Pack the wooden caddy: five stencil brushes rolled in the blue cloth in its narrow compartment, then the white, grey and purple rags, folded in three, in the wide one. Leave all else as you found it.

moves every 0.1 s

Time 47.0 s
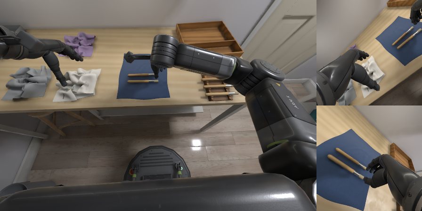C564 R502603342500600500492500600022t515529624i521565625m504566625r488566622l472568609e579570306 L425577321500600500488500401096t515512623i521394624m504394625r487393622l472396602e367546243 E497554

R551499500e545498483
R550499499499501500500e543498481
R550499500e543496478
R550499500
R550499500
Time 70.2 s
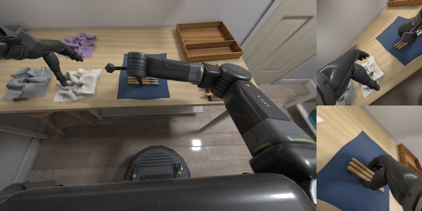C564 R481616343500600500496500600044t515517625i521576626m504576625r488576622l472578610e561575308 L425577321500600500488500401096t515512623i521394624m504394625r487393622l472396602e367546243 E497554

R501499499499497501500
R501499500499497501500
R501499500500497501500
Ri500499499
R501499499500498500500
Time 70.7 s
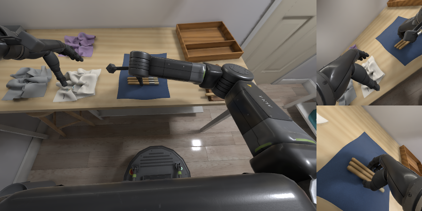C564 R481616343499600500491500600043t515518624i521576625m504576625r488576622l472578610e563576308 L425577321500600500488500401096t515512623i521394624m504394625r487393622l472396602e367546243 E497554

hold
Rt499502500
hold
Rt500502501i501499501
hold
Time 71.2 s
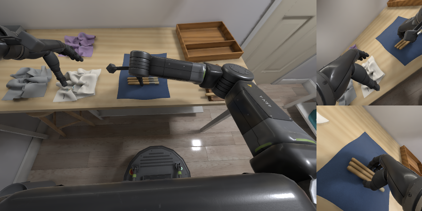C564 R481616343500600499491501600043t515518624i521576625m504576625r488576622l472578610e563575308 L425577321500600500488500401096t515512623i521394624m504394625r487393622l472396602e367546243 E497554

hold
Rt500501500
hold
Rt500500499i499499500r500501500l501501500
Rt500496500i499504500m500504501r500505500l501505500
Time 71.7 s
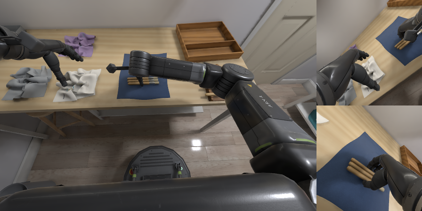C564 R481616343500600499491501600044t515517624i521576626m504576625r488576622l472579610e563575308 L425577321500600500488500401096t515512623i521394624m504394625r487393622l472396602e367546243 E497554

Rt500495500
Ri500504499m500503500
hold
hold
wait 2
R501492499
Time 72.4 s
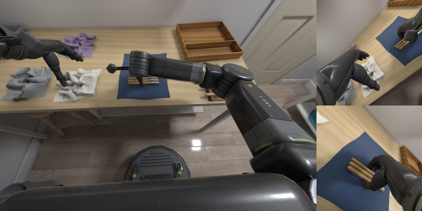C564 R481616343500600499491501600052t515513625i521581625m504580625r488581622l473583610e563576308 L425577321500600500488500401096t515512623i521394624m504394625r487393622l472396602e367546243 E497554

R501485499501500500500
R500482500
R500486499
hold
R501496499
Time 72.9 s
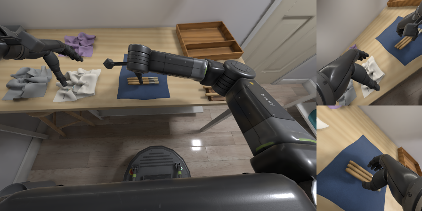C564 R481610343500600500491500600052t515513625i521581625m504580625r488581622l473583610e562573309 L425577321500600500488500401096t515512623i521394624m504394625r487393622l472396602e367546243 E497554

hold
hold
R506493499500501500500t500507500i500494501m500495500r500494500l500496500
R511487498500502500500t500512500i500489501m500489500r500488500l500491500
R519482498501503500500t500513500i500488500m500488500r500488500l500490500
R526483496500503499500t501502500i500498500m500499500r500495499
